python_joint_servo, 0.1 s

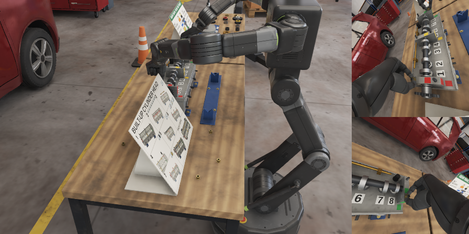R joints 91 64 -108 120 43 -71 91, 450 -297 188, 0 1 -100, 93 -37 0, 1, tips 15 35 124, 17 58 125, 6 45 63, -10 43 56, -22 41 51. L joints 93 37 -110 89 103 -36 -16, 516 92 187, 0 1 -100, -48 88 1, 1, tips 16 -35 124, 16 -58 124, 7 -45 62, -10 -43 56, -22 -42 51. Torso joints 388. Base. Camera 200 1379 860, 16 -82 -55, -98 -18 -1
right.servo_j([1.580, 1.115, -1.879, 2.098, 0.745, -1.239, 1.583])
right.gripper.move(0.001)
right.move_thumb(0.015, 0.035, 0.124)
right.move_index(0.017, 0.058, 0.125)
right.move_middle(0.006, 0.045, 0.063)
right.move_ring(-0.010, 0.043, 0.056)
right.move_little(-0.022, 0.041, 0.051)
left.servo_j([1.625, 0.640, -1.921, 1.556, 1.792, -0.628, -0.280])
left.gripper.move(0.001)
left.move_thumb(0.016, -0.035, 0.124)
left.move_index(0.016, -0.058, 0.124)
left.move_middle(0.007, -0.045, 0.062)
left.move_ring(-0.010, -0.043, 0.056)
left.move_little(-0.022, -0.042, 0.051)
torso.move(0.388)
base.move(0.000, 0.000, 0.000)

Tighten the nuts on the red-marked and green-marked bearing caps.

right.servo_j([1.565, 1.007, -1.848, 2.060, 0.796, -1.482, 1.869])
right.gripper.move(0.000)
right.move_thumb(0.020, 0.052, 0.119)
right.move_index(0.018, 0.044, 0.120)
right.move_little(-0.021, 0.041, 0.051)
left.servo_j([1.467, 0.615, -1.669, 1.402, 1.955, -0.891, -0.782])
left.gripper.move(0.000)
left.move_thumb(0.017, -0.051, 0.118)
left.move_index(0.018, -0.045, 0.119)
left.move_ring(-0.010, -0.042, 0.056)
torso.move(0.386)
